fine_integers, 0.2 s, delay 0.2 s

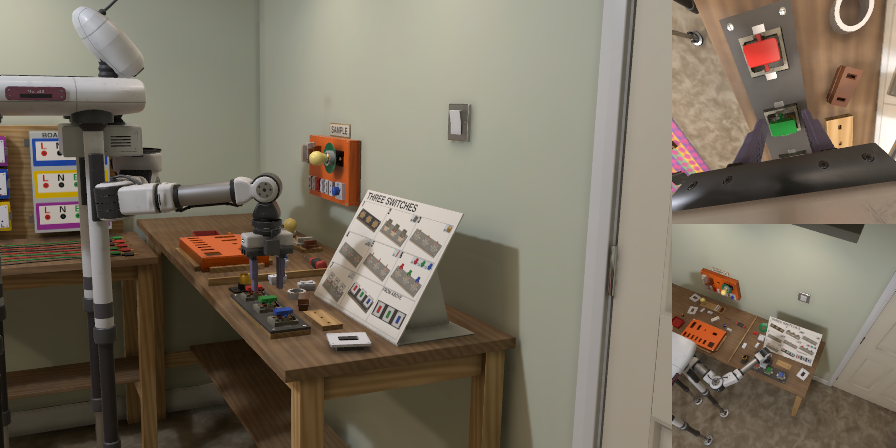R 442 -537 921, 0 0 -100, 100 0 0, 49. Base. Camera -72 -2100 1348, 40 90 -17, 92 -40 1
44199,-53717,92120,22226,22154,-15,4907,0,0,0

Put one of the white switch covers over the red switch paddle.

47016,-43798,92762,22433,21930,6,4907,-9,-7,0
